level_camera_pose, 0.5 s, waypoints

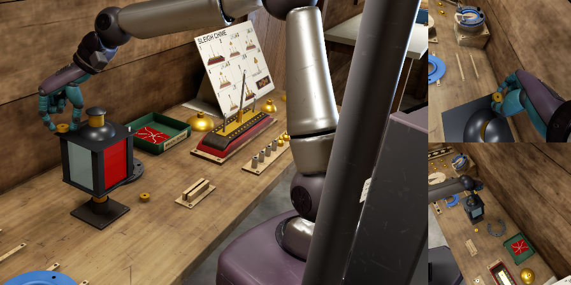R -288 430 856, 0 100 0, -98 0 -18, 15, tips 16 25 125, 16 66 125, 7 45 70, -10 42 61, -21 40 56. Camera 665, 4 46 89, 100 -8 0
R428607464500600500402500482015t500500500i500500500m500500500r500500500l500500500

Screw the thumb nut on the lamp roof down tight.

R428607464500600500402500482002t486509499i514491499m500500499
